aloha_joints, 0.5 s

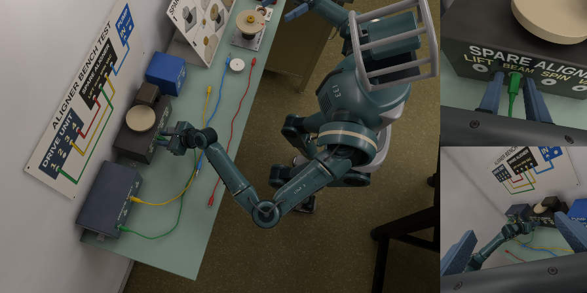R joints 79 31 -18 132 -108 83 59, 371 -64 398, 62 77 -13, 68 -62 -39, 110. L joints 64 56 -60 98 -138 58 44, 640 311 58, 80 0 -60, -1 -100 -1, 29. Torso joints 318. Base. Camera 312 725 1229, 10 -36 -93, -95 -30 2
[1.116, 0.969, -1.050, 1.702, -2.410, 1.011, 0.769, 0.26, 1.383, 0.538, -0.319, 2.299, -1.892, 1.447, 1.033, 1.00, 0.318, 0.000, 0.000, 0.000]

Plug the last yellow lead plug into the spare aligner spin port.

[1.129, 1.066, -1.017, 1.862, -2.266, 1.019, 0.677, 0.26, 1.383, 0.538, -0.319, 2.299, -1.891, 1.446, 1.032, 1.00, 0.318, 0.000, 0.000, 0.000]
